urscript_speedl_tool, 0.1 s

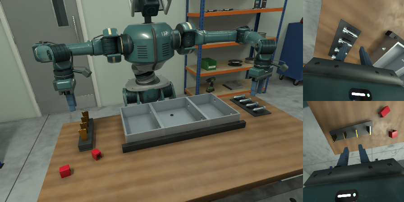R -333 329 660, -1 100 0, 25 0 -97, 30. L 477 378 810, -1 100 -1, -87 -1 -50, 38. Base. Camera 489, -2 44 90, 100 5 0

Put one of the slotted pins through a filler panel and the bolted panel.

speedl(in_tool([0.000, 0.000, 0.000, 0.00, 0.00, 0.00]), a=5) # right
rq_move(186) # right
speedl(in_tool([0.044, -0.051, -0.001, 0.01, 0.01, -1.58]), a=5) # left
rq_move(167) # left
set_base([0.000, 0.000, 0.00])
